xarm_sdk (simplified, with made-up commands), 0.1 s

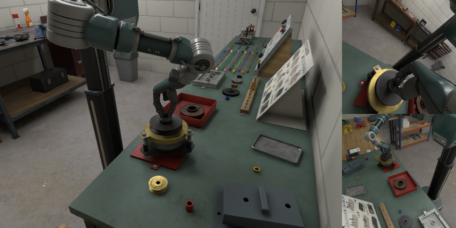R 423 -273 162, 0 0 -100, -99 14 0, 11, tips 14 34 124, 24 59 126, 6 60 126, -10 41 58, -22 40 52. Base. Camera 713 -848 534, -37 78 -51, 91 42 -2
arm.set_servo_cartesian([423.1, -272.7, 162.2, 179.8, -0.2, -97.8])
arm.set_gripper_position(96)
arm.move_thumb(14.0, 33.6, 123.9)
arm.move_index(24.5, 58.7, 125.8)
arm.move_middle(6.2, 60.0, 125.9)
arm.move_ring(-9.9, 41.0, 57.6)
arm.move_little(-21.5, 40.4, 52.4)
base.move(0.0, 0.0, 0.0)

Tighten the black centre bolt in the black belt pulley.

arm.set_servo_cartesian([422.5, -273.1, 162.4, 180.2, 0.0, -129.8])
arm.set_gripper_position(0)
arm.move_thumb(18.0, 46.6, 119.9)
arm.move_index(22.5, 50.7, 122.8)
arm.move_middle(6.2, 52.0, 122.0)
arm.move_ring(-9.9, 41.8, 55.8)
arm.move_little(-21.2, 40.5, 52.4)
base.move(-0.1, 0.1, 0.0)
